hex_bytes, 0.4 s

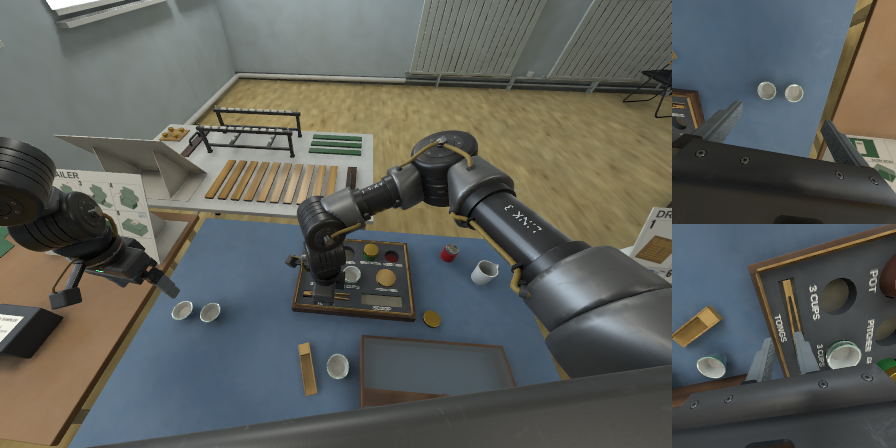R -24 618 275, 0 100 0, 10 0 100, 29. L -396 470 230, 0 100 0, -98 0 20, 110. Base. Camera 693, 0 76 65, 100 0 0

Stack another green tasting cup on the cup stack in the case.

6E53F774F7F98097E75FE800800800800800800000800800800
